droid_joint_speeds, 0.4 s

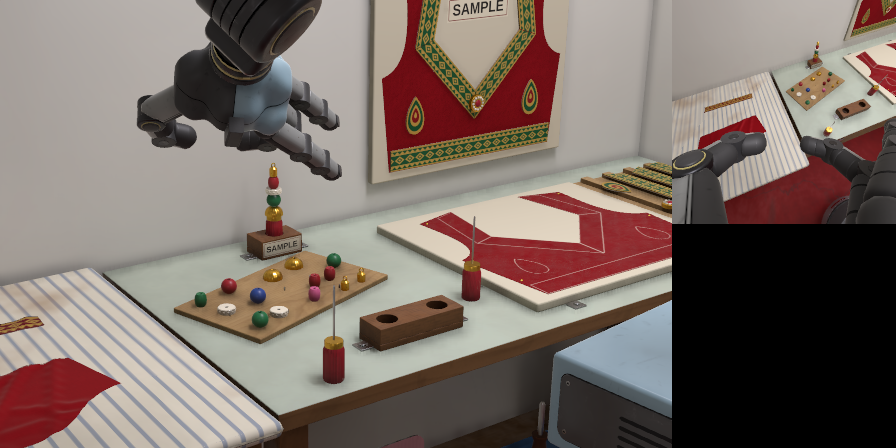R joints -30 16 6 126 -81 42 -135, 659 206 372, 69 -30 -66, -49 -86 -12, 40, tips 0 -33 158, 30 125 157, 0 30 160, -30 125 157. Torso joints 577. Camera -307 873 696, 71 -62 -34, -66 -76 0

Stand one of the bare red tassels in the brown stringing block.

[0.01, 0.00, 0.00, 0.01, 0.05, -0.04, 0.18, 0.74, 0.000, 0.000, 0.000, 0.000, 0.000, 0.000, 0.000, 0.000, 0.000, 0.000, 0.000, 0.000, 0.000]
